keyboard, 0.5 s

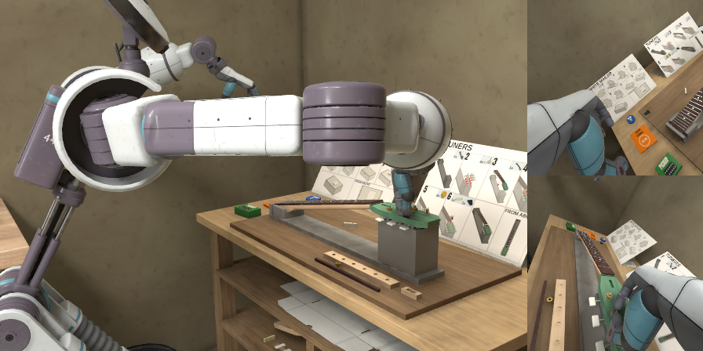R 322 398 1259, 0 100 6, 10 -6 99, 0, tips 24 43 133, 27 71 135, 8 54 90. L -82 215 1881, 1 100 0, -94 0 -35, 42, tips 22 -16 147, 21 -101 148, 9 -55 93. Base. Camera 566, -1 23 97, 100 4 0

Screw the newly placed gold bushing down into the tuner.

R> s3 e27 thumb 0 4 -1 index 0 -4 -2 middle 0 0 -6
